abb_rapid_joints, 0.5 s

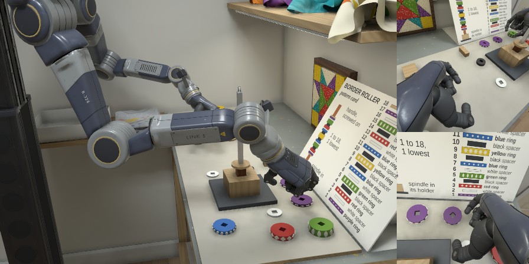R joints 27 29 -12 67 25 -65 11, 594 -283 67, 1 44 -90, 93 -34 -16, 38, tips 15 10 114, 15 83 115, 6 44 75, -10 40 66, -22 39 60. L joints 71 42 -103 89 77 -40 8, 450 85 82, -21 -61 -76, -96 28 4, 27, tips 16 -18 106, 16 -76 108, 7 -44 74, -10 -40 66, -22 -39 59. Torso joints 648. Base. Camera 290 -1111 544, 10 93 -35, 99 -13 -5
T_ROB_R: MoveAbsJ [26.5,28.9,-11.8,67.4,24.9,-65.1,11.2], vmax, fine, tool0;
T_ROB_R: g_MoveTo 38.2;
T_ROB_R: Set_thumb [15.1,10.5,113.7];
T_ROB_R: Set_index [15.2,83.4,115.2];
T_ROB_R: Set_middle [6.4,44.0,74.6];
T_ROB_R: Set_ring [-10.0,39.7,66.5];
T_ROB_R: Set_little [-21.7,38.8,60.0];
T_ROB_L: MoveAbsJ [70.7,41.9,-102.9,89.4,77.4,-40.1,7.9], vmax, fine, tool0;
T_ROB_L: g_MoveTo 27.1;
T_ROB_L: Set_thumb [15.8,-17.7,106.4];
T_ROB_L: Set_index [16.1,-75.5,107.9];
T_ROB_L: Set_middle [6.6,-43.9,73.8];
T_ROB_L: Set_ring [-9.9,-40.4,66.0];
T_ROB_L: Set_little [-21.5,-38.9,59.5];
Set_torso [647.9];
Set_base [0.0,0.0,0.0];

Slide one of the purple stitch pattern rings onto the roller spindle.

T_ROB_R: MoveAbsJ [19.9,20.2,-10.8,72.5,8.3,-48.0,34.8], vmax, fine, tool0;
T_ROB_R: g_MoveTo 38.5;
T_ROB_R: Set_thumb [15.0,10.3,113.6];
T_ROB_R: Set_index [14.5,83.5,115.1];
T_ROB_R: Set_middle [6.4,44.0,74.5];
T_ROB_R: Set_ring [-10.2,39.6,67.0];
T_ROB_R: Set_little [-21.3,38.8,60.2];
T_ROB_L: MoveAbsJ [83.0,46.8,-106.3,85.9,88.5,-45.8,-20.5], vmax, fine, tool0;
T_ROB_L: g_MoveTo 27.2;
T_ROB_L: Set_thumb [15.8,-17.6,106.9];
T_ROB_L: Set_index [15.8,-75.2,107.4];
T_ROB_L: Set_middle [6.6,-43.7,73.6];
T_ROB_L: Set_ring [-10.0,-40.4,66.1];
T_ROB_L: Set_little [-20.9,-39.3,59.3];
Set_base [0.1,0.0,0.0];
